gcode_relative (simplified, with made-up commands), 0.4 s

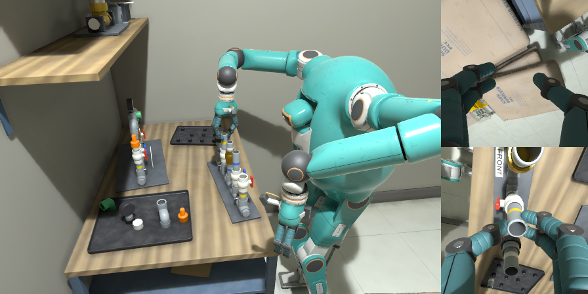R 408 -73 201, 6 2 -100, 95 31 6, 14, tips 0 -15 144, 12 16 146, -12 16 146. L 304 444 143, 0 -1 -100, -59 -81 1, 48, tips 0 33 145, 12 -32 146, -12 -32 147. Base. Camera 522 987 745, -8 -87 -49, -99 10 -3

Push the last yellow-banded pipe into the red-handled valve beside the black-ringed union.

T1 G91 G1 X-1.6 Y-0.1 Z-14.5 A0.0 B0.0 C0.0 S0.5
T1 M100 (index) 0.0 -0.9 -1.0
T1 M100 (middle) 0.0 0.0 -1.0
T2 G91 G1 X0.0 Y0.0 Z0.0 A0.0 B0.0 C0.0 S47.9
